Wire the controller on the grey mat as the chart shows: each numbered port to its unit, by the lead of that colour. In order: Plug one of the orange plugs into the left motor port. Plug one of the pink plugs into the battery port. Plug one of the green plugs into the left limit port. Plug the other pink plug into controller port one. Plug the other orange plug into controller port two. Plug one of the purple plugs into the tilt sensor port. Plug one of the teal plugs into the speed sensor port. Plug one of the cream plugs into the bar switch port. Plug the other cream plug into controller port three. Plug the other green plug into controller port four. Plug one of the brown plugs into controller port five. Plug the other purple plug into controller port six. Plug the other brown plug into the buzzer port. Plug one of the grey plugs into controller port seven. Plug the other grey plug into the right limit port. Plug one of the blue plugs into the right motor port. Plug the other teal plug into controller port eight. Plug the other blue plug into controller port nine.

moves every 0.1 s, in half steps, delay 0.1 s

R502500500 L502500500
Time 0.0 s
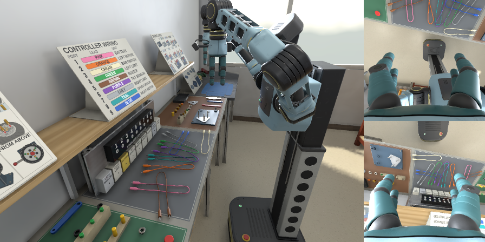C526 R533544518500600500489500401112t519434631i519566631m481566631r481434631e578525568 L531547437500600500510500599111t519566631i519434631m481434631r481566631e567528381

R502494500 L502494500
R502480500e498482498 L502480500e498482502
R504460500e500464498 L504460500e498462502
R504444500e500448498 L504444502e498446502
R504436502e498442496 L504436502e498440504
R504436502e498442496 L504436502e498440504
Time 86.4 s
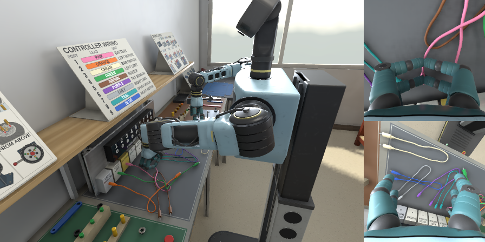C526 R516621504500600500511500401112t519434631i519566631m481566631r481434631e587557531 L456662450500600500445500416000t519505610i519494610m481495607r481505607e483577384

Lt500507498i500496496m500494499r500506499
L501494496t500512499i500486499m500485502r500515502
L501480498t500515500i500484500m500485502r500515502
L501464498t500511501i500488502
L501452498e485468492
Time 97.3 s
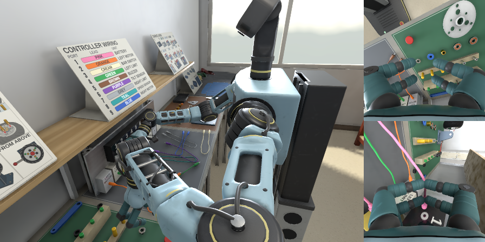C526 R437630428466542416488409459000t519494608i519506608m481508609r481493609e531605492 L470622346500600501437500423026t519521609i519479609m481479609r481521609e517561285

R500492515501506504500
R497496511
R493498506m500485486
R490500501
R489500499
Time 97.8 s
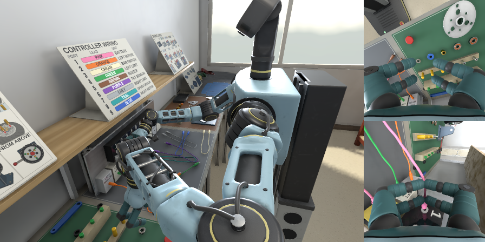C526 R437629431462542417488410459000t519494608i519506608m481508609r481493609e532605493 L471622346500600501437500423026t519521609i519479609m481479609r481521609e517561285

R492500500
R492500502
R491500505
R487500506
R485500506
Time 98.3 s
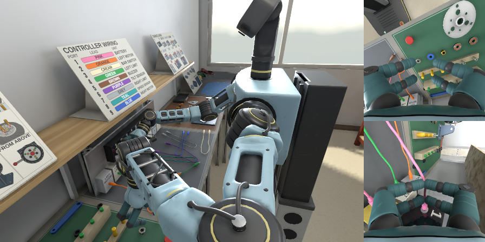C526 R435629430462542417488409459000t519494608i519506608m481508609r481493609e530604492 L471622346500600501437500423026t519521609i519479609m481479609r481521609e517561285

R481500508
R480500510
R478500511
R478500511
R499500502
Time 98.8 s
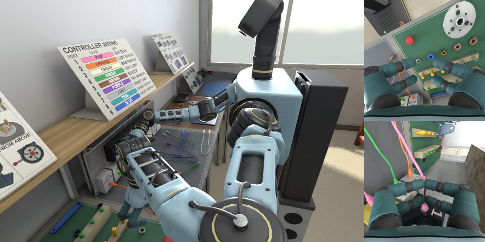C526 R433629431463542417488409459000t519494608i519506608m481508609r481493609e528603490 L471622346500600501437500423026t519521609i519479609m481479609r481521609e516560285

hold
hold
hold
R499500502
hold
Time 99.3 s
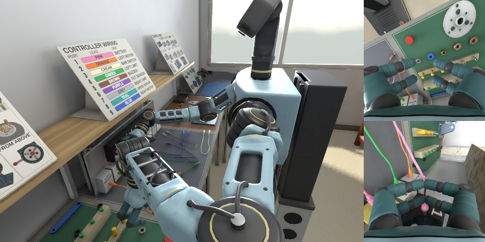C526 R433629431462542418488409459000t519494608i519506608m481508609r481493609e529604491 L471622346500600501437500423026t519521609i519479609m481479609r481521609e516560285

R499500502i500487489m500486487r500514487
R501500502t500502496i500495494m500493492r500506492
R505498503t500491500i500507500m500505498r500494498
R508496506t500487501i500515501m500513500r500486500
R515494510t500487502i500516502m500514502r500485502
R531488514t500491501m500511502r500489502
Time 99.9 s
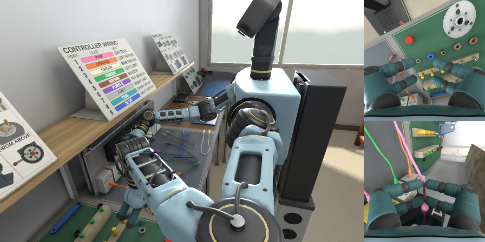C526 R433629431462542418488410459008t519487608i519511608m481512607r481489607e530604491 L470622346500600501437500423026t519521609i519479609m481479609r481521609e517561285

R550486514500498500500t500496501i500505501m500505501r500496501
R574486505t500499500i500501500m500501500r500499500
R596488493499496496500
R615490479494500487500
R621492473493506471500
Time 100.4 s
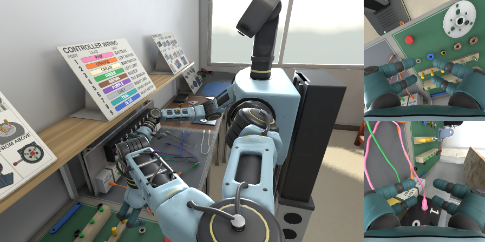C526 R443627433462543418488410459027t519479609i519522609m481522609r481479609e538607498 L471622346500600501437500423026t519521609i519479609m481479609r481521609e517561285

R612492471500520444500
R597492475508536421500
R580494481518550405500
R567498486522564400500
R558502491529574402500
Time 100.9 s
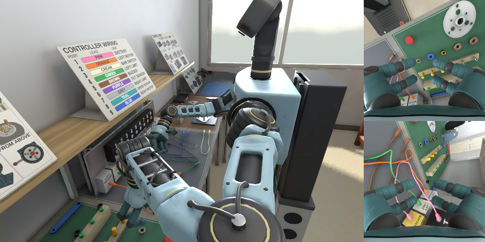C526 R464626427468557424449422463027t519479609i519522609m481521609r481479609e548605506 L471622346500600501437500423026t519521609i519479609m481479609r481521609e517561285

R553506495534582409500
R548510498538588416500
R544516502542596423500
R540522503547602432500
R537530506549604442500
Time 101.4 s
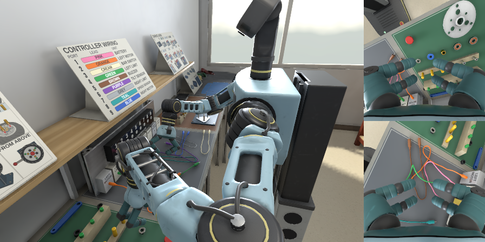C526 R475628427481587455403476496027t519479609i519522609m481521609r481479609e538602503 L471622346500600500437500423026t519521609i519479609m481479609r481521609e517561285

R531538507550602452500e443496435
R528548509547592463500e449488448
R521562508538574474500e466492462
R517572508528550483500
R512584505516528491500
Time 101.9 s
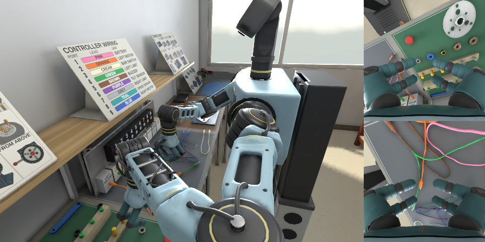C526 R481637429496600493417500556027t519479609i519522609m481521609r481479609e528601492 L470622346500600500437500423026t519521609i519479609m481479609r481521609e517561285

R507586504
R505574503501504498500
R502554501
R504530501
hold
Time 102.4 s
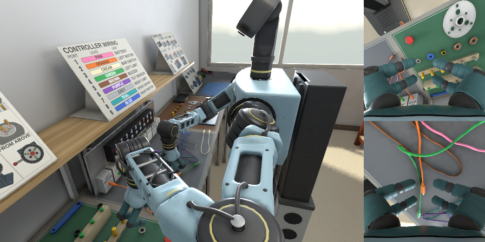C526 R482653429500600500425500566027t519479609i519522609m481521609r481479609e529604489 L471622346500600501437500423026t519521609i519479609m481479609r481521609e517561285

hold
R502500501
hold
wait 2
R512500511502500499500
R523502522505500496500
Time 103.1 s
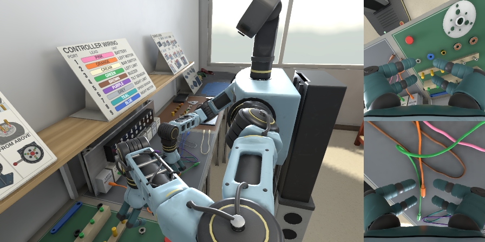C526 R483654429500600500424500566027t519479609i519522609m481521609r481479609e530605489 L470622346500600501437500423026t519521609i519479609m481479609r481521609e517561285

R544504541512500492500
R559508560521500486500
R573510572528500481500e513486536
R580512579531502478500e500470544
R573514572529502479500e495462545
